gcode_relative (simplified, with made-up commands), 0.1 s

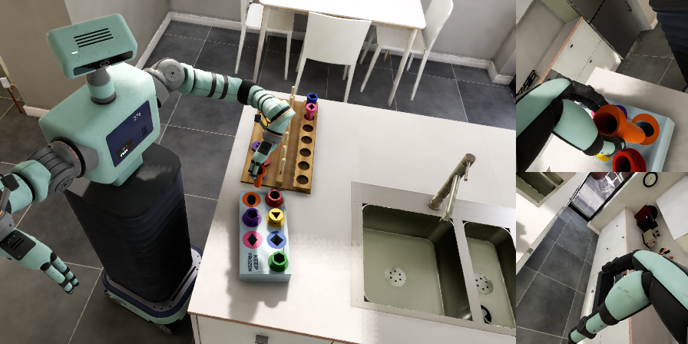R 314 -466 503, 0 0 -100, 100 0 0, 81, tips 13 -10 103, 18 89 104, 3 90 105. L 429 164 195, 0 1 -100, 2 100 1, 43, tips 13 -11 104, 20 -65 105, 5 -66 105. Base. Camera 728 -578 1160, -24 59 -77, 89 46 8

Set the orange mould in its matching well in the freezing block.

T2 G91 G1 X-0.6 Y-8.1 Z-12.6 A-0.3 B0.3 C-1.4 S27.5
